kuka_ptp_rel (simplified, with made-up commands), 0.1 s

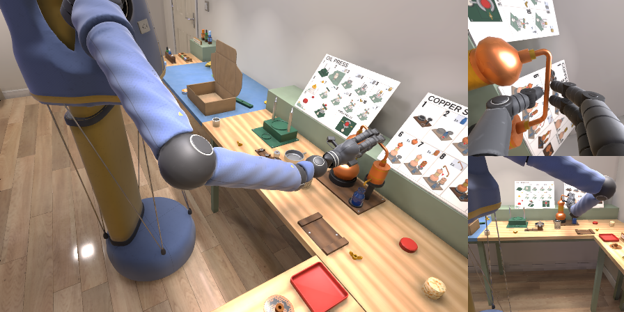R joints 56 50 -92 86 40 -1 90, 1007 -269 255, 89 44 15, 2 -36 93, 11, tips 0 -17 176, 15 17 178, -15 17 178. Torso joints 833. Base. Camera 488 -1093 765, 1 81 -59, 100 2 4

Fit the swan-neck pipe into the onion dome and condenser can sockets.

PTP_REL {A1 0.00, A2 0.02, A3 -0.01, A4 0.05, A5 0.01, A6 -0.02, A7 -0.03}
GRIP(15.8)
